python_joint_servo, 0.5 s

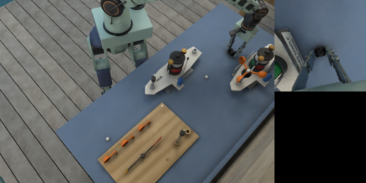R joints -52 56 25 71 -25 57 148, 282 566 35, 0 0 -100, -93 -37 0, 39. Torso joints 378. Base. Camera 852 -168 1004, -45 15 -88, 31 95 0
arm.servo_j([-0.909, 0.986, 0.434, 1.237, -0.429, 1.003, 2.587])
arm.gripper.move(0.039)
torso.move(0.378)
base.move(0.000, 0.000, 0.000)

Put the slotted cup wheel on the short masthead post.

arm.servo_j([-0.822, 0.778, 0.492, 1.353, -0.382, 1.105, 2.544])
arm.gripper.move(0.029)
